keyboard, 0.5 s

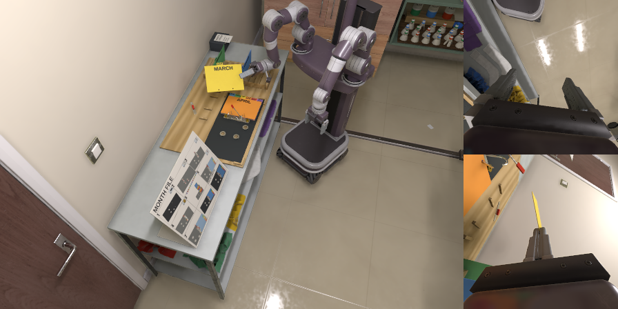R -26 1279 1455, -86 -2 -52, 31 -82 -48, 1. L 351 1369 1143, 0 100 0, 65 0 -76, 94. Base. Camera 1482, -5 81 58, 100 6 0

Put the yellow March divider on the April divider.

R> d36 f40 s32 k14 e13 l7 x1
